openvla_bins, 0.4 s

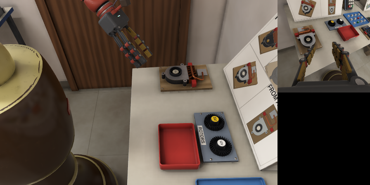R 14 -126 803, 64 75 17, -41 52 -75, 61. Camera 625, -8 -69 -71

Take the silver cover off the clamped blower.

159 128 135 163 101 162 117
